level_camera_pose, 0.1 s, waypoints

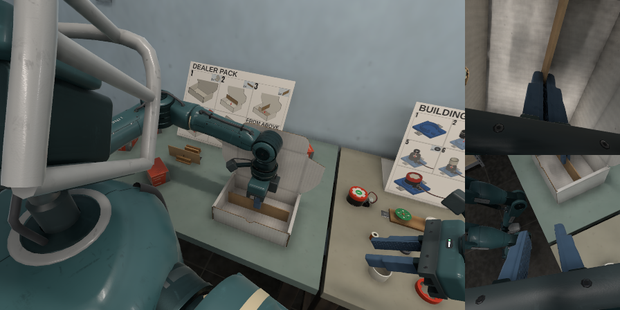R 269 398 230, -58 68 44, 60 0 80, 30. L 95 563 472, -1 100 0, 38 0 92, 2. Base. Camera 1387, 2 63 77, 100 -4 0
R567600308442568544560500580030 L524641368499600500538500592002 B500500500

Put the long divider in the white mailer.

L524642368499600500537500593000
